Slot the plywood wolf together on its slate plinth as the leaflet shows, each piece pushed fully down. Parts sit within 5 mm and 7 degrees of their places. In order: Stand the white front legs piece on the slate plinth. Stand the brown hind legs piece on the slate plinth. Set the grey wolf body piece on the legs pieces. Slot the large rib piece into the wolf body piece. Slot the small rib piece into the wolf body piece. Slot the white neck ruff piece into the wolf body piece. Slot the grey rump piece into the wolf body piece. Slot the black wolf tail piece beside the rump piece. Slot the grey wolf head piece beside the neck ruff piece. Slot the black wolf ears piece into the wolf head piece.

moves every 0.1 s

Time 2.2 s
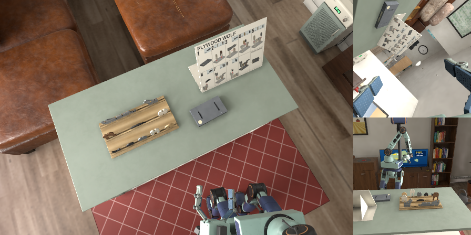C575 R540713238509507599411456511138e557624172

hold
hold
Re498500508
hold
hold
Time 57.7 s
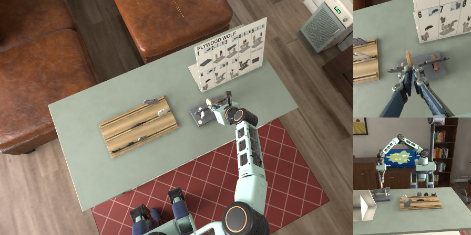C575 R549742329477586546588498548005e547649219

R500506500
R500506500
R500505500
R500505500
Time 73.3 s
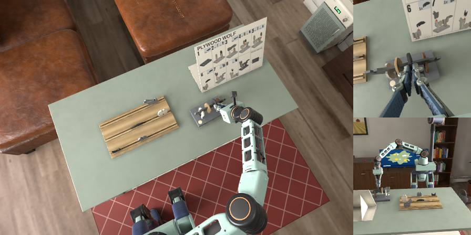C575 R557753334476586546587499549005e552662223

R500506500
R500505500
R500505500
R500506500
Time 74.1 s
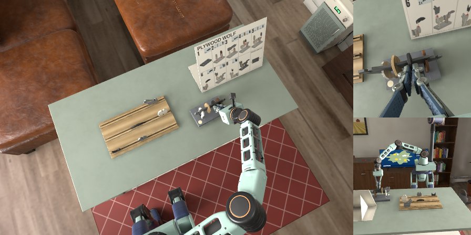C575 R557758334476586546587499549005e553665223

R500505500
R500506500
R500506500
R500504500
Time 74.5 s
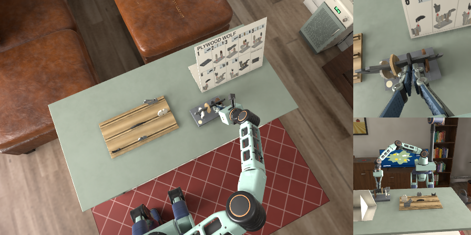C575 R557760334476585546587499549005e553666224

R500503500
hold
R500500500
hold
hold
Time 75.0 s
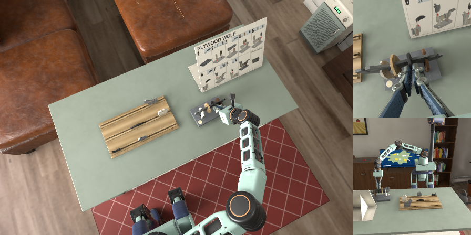C575 R557760334476586546587499549005e553666224

R500501500
hold
hold
R500501500500500500511
hold
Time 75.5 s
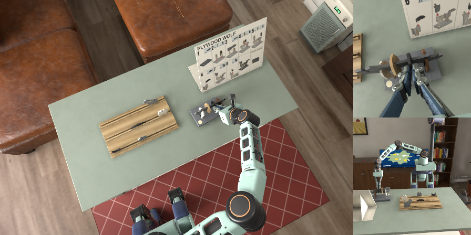C575 R557760334476586546587499549006e553666224

hold
hold
R500496499
R501490498
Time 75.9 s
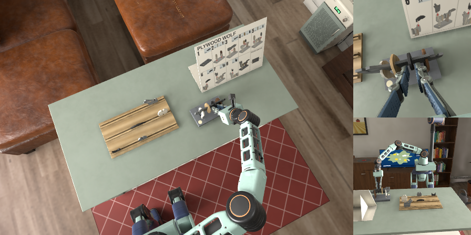C575 R557759333476586546587499549017e553666223

R501480496
R501470495
R496468494499504499513
R486475493497511499500
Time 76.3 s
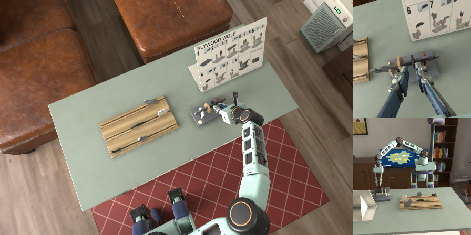C575 R557747331479586546590498544023e551657220

R477484493496516499500
R474489493496518499500
R473492493496518499500
R473494492496518499500
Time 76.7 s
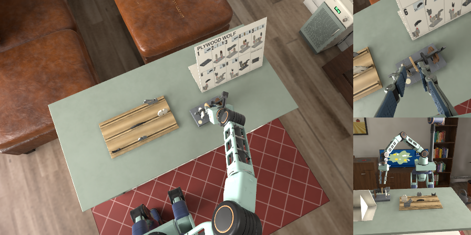C575 R545742328492588546598499519030e538640220

R472495492496518499500
R473496492497518500500
R472496492497518500500
R473498491498518500500
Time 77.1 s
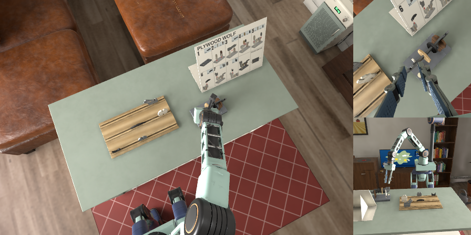C575 R533740325504590544600499492030e520629223

R471499492498519500500
R471501492499519500500
R472502492499518500500
R473504492500518500500
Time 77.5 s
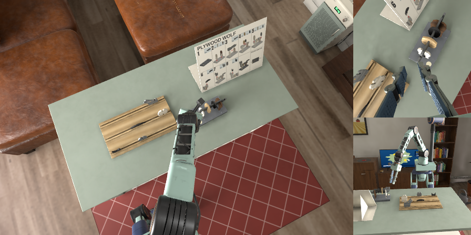C575 R522740322514590541595500469030e500623225

R472506492501518499500
R472507492501518498500
R473507492501519498500
R473509492502519498500
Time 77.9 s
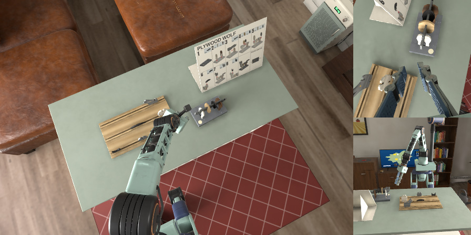C575 R508744318527589537581500441030e480622228

R472509492503518498500e455508504
R473510492503518497500
R475510494503518496500
R473511495503518496500
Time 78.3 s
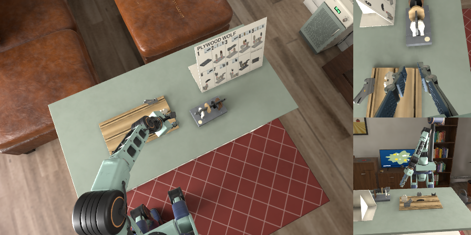C575 R496748315539586533563501422030e460627229

R475511496502517496500
R478511498502515496500
R482511501501511497500
R486510504501507499500
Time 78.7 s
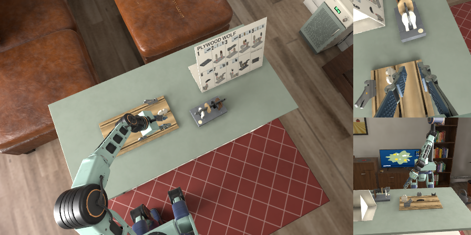C575 R487753315549583526546501411030e445635231

R491507505
R495503503500500500500
hold
R500500500500500500500
hold
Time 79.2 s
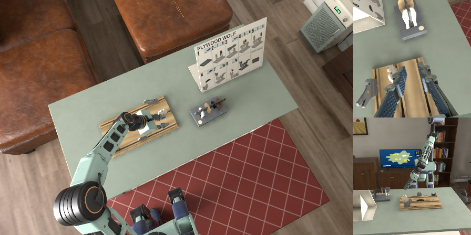C575 R485754316549583526545501411030e443638232

R499501502
R497501506
R494501512
R491502518
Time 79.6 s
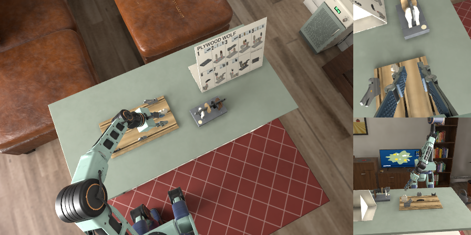C575 R483754319549583526545501411030e443640233

R489503523
R488505525
R489509525
R494516520
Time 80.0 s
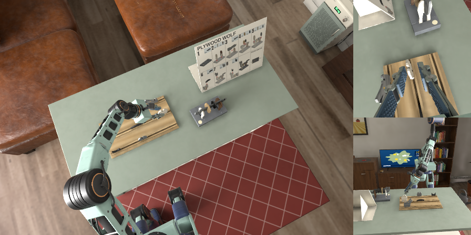C575 R479756329550583525545501410030e443647240

R499521513
R503523507
R505521503501500500486
R504516502
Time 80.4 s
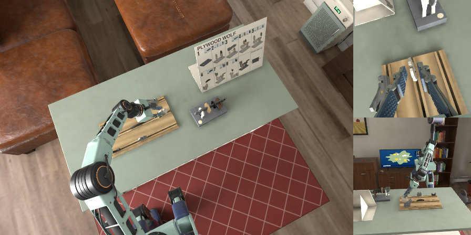C575 R480767333550583525544501410023e443655244

R502509501
R501504500
hold
R500500500
R500500500500500500484
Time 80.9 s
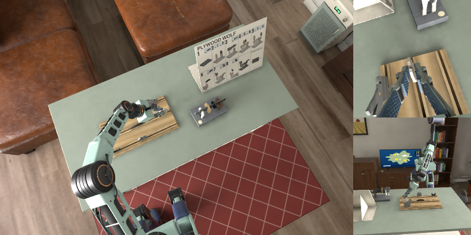C575 R480768333550583526544501410016e442657245

hold
hold
hold
hold
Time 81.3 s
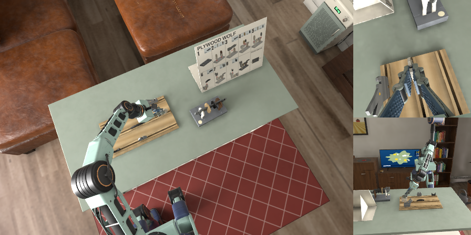C575 R480768333550583526544501410005e442657245

hold
hold
hold
R500492500
R501484500500499500500
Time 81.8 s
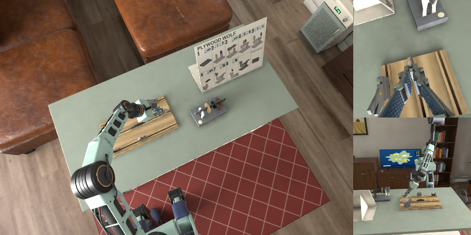C575 R480766333550583526545501411005e442656245

R504479500499495501500
R509479499498490503500
R513481499498486504500
R516482499498483504500
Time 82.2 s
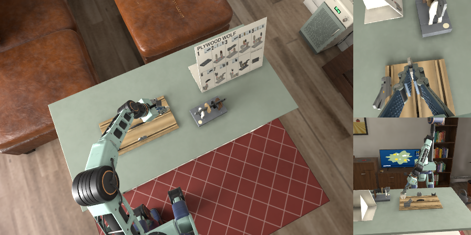C575 R485758332542585531559501419005e449646242

R518485498497482503500
R519486498497482503500
R520486498497482503500
R520486498497482503500
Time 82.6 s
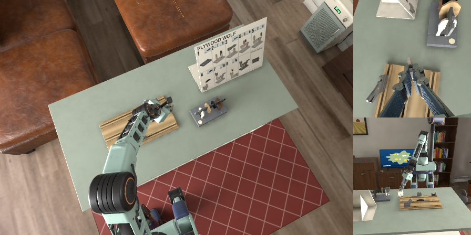C575 R493751332529588537578500438005e464635239

R521486498497481502500
R520487498498481502500
R521487497498481501500
R521487498499481501500
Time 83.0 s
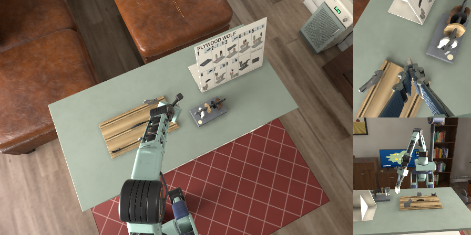C575 R503746331517589541593499462005e483628235

R521487497500480500500
R521487497500480500500
R521487497501481500500e549498483
R521487498502481500500e549500482
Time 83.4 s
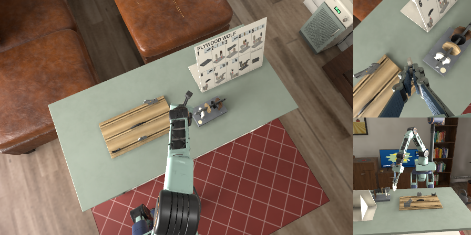C575 R512740329506589545599498490005e502626229

R521487498502481501500e546502482
R520487498503481501500e545506481
R521488498504481501500
R521488497504481501500
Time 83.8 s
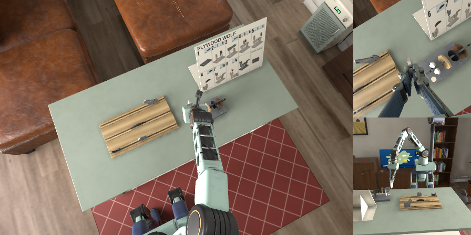C575 R521735328493587549598498518005e521628220

R520488497504482501500
R520489498504482501500
R520492498504483502500
R518495498504486502500
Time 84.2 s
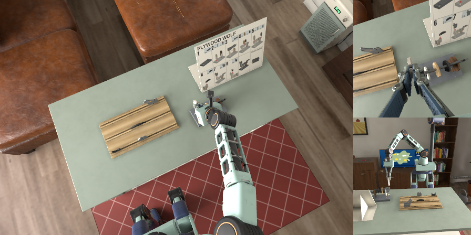C575 R530731327479584549591498542005e538635213

R514501498503491501500
R511505498
R506505499500499500500
hold
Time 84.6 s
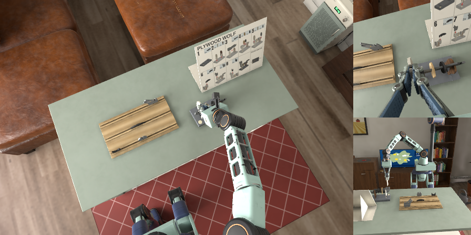C575 R534732326475583549588498548005e545640211

hold
hold
R500501500
R500503501
R499504501
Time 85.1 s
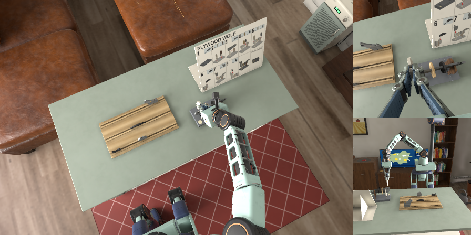C575 R534733326475584549588498548005e545640211

R499505500
R500506499
R501506500
R500505500
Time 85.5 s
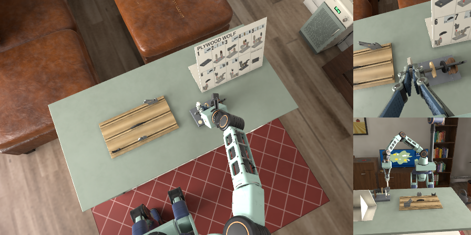C575 R534735326475584549588498548005e545641212

R500505500
R500505500
R500506500
R500506500
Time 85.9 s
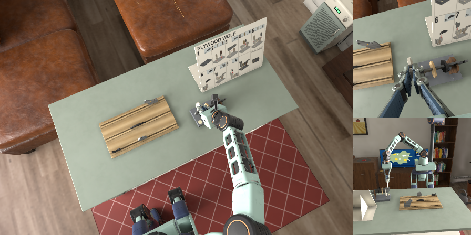C575 R534737326475584549588498548005e546642212

R500505500
R500505500
R500505500
R500506500
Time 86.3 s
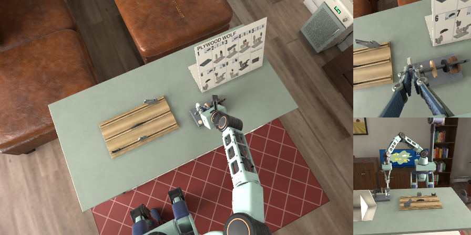C575 R534740326475584549588498548005e546643213

R500506500
R500506500
R500505500
R500505500
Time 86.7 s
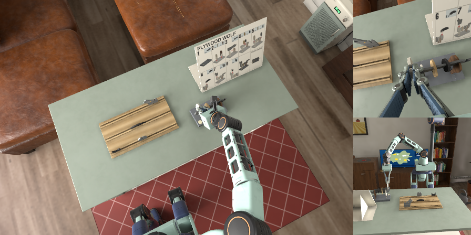C575 R534742326475584549588498548005e547644214

R500505500
R500506500
R500505500
R499505500
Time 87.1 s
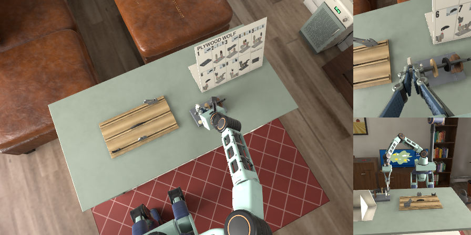C575 R534745326475584549588498548005e547646214

R499506500
R500506500
R500506500
R500505500
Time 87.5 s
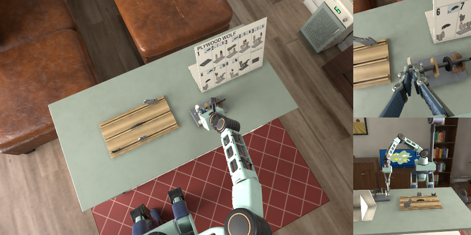C575 R533747326475584549588498548005e547647215

R500505500
R501505500
R501506500
R500504500
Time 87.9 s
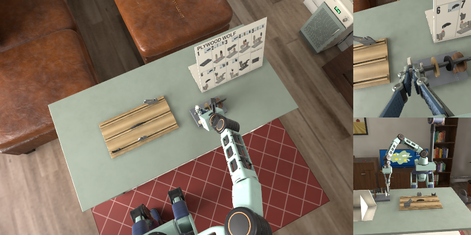C575 R534749326475583549588498548005e548648216

R500500500
hold
hold
hold
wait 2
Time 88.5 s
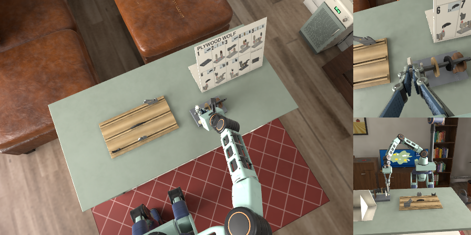C575 R534749326475584549588498548005e548648216

R500500499500500500511
hold
R500500500
hold
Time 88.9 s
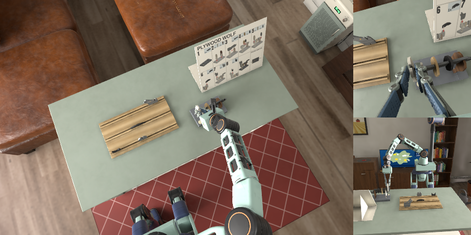C575 R533749326475584549588498548017e548648216

R500499500
R501493498
R502484496
R501473494500501499500
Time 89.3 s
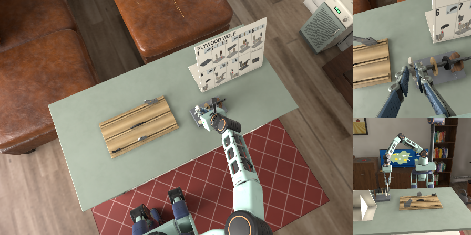C575 R534744325476584549588498547017e547646214

R497467491499502499513
R486474486496508498500
R477486483493514497500
R471495483491516497500
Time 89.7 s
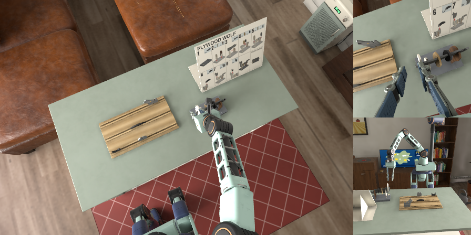C575 R527735319486587547594497534030e536631210

R471498482491517498500
R472500481492517499500
R471501480492517499500
R471502480492517499500
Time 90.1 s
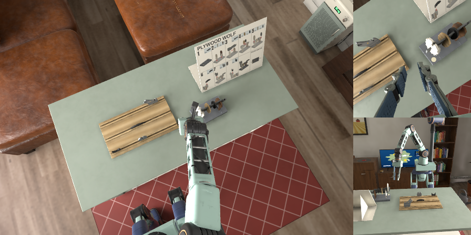C575 R516734312496592540599499512030e515620212

R470503480493518499500
R469504479494519500500
R468506479495519501500
R469507479497518501500
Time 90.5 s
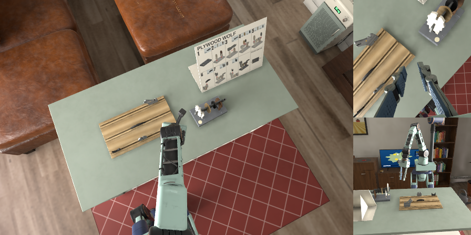C575 R501737302506595531598499482030e499615212

R468509479498519500500
R469510480499519500500e475497499
R469512480500519500500e476498500
R470513480502519499500e473499500
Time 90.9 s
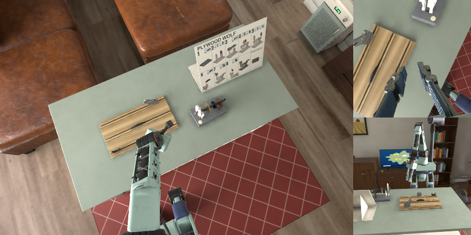C575 R487741293514595529590500455030e487613211

R470513481503519498500
R470514481503519498500
R471516481504519497500
R472516482505519496500
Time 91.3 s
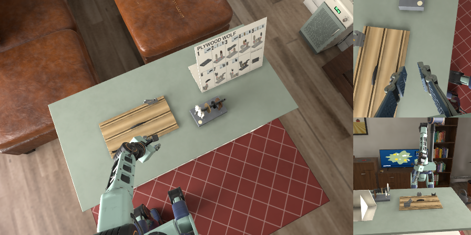C575 R474748285526592529574500433030e473614212

R473515483505518495500
R473516484504518495500
R472517486504518495500
R475516488504516494500
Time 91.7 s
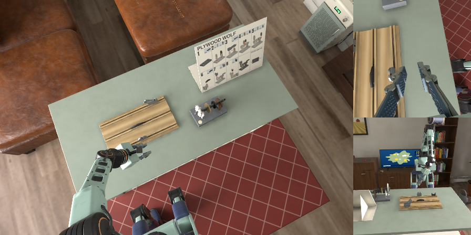C575 R462755278540588526553501415030e457619215

R477515491503513495500
R483512497502508497500
R489510502501504499500e490511510
R494506502
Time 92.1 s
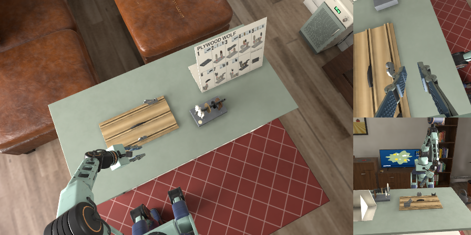C575 R455759277546586524544501410030e447626219

hold
hold
hold
R498500505
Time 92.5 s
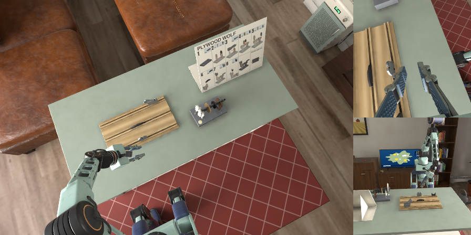C575 R455760278546586524544501410030e447626220

R495501510
R492502515
R490502520
R488503525
